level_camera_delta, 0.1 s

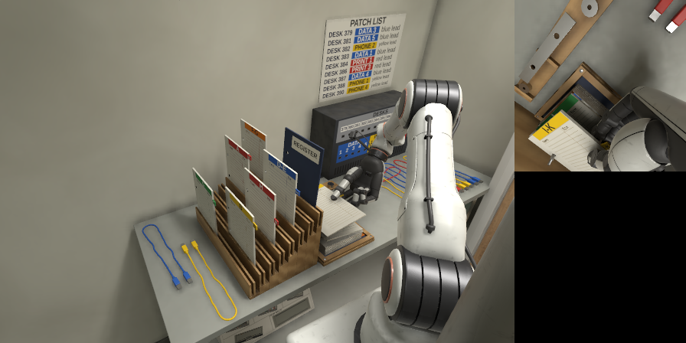R 248 604 793, -78 13 -61, 14 99 3, 0, tips 22 56 176, 34 76 178, 9 76 178, -14 60 80, -31 60 73. Base. Camera 705, -1 53 85, 100 1 0

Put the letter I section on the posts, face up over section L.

R497506497505500490500t503525490i497487495m499490494r500500500l501500500 B500500500
